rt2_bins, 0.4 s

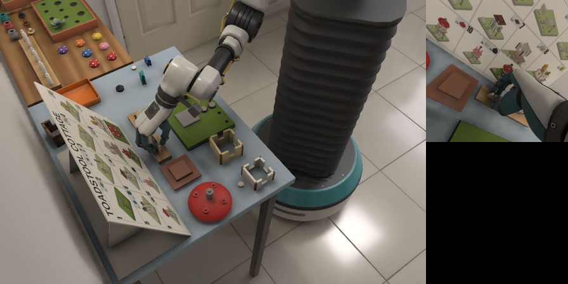R 557 -419 839, -1 1 -100, 75 -66 -1, 18, tips 15 31 124, 24 64 125, 6 63 125, -10 40 65, -21 39 59. Base. Camera 1106 -76 1684, -57 -19 -80, -29 96 -2

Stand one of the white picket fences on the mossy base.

0 128 128 127 128 128 128 207 128 124 129 128 129 129 128 130 129 128 128 129 128 128 129 128 128 128
